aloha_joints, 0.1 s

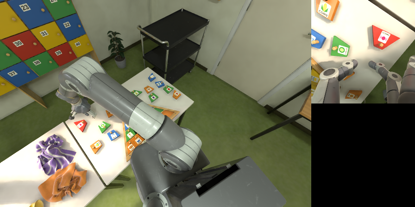R joints -32 60 3 78 -18 50 -19, 600 358 93, 0 -1 -100, 74 67 -1, 30, tips 0 -28 176, 30 125 157, 0 25 178, -30 124 157. Torso joints 840. Base. Camera 2 126 945, 47 -24 -85, -45 -89 0
[-0.560, 1.051, 0.048, 1.354, -0.306, 0.866, -0.325, 0.20, 0.000, -0.028, 0.176, 0.030, 0.125, 0.157, 0.000, 0.025, 0.178, -0.030, 0.124, 0.157, 0.840, 0.000, 0.000, 0.000]

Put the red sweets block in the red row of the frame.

[-0.649, 1.142, -0.007, 1.163, -0.260, 0.977, -0.117, 0.20, 0.000, -0.028, 0.176, 0.030, 0.124, 0.157, 0.000, 0.026, 0.178, -0.030, 0.125, 0.157, 0.840, 0.000, 0.000, 0.000]
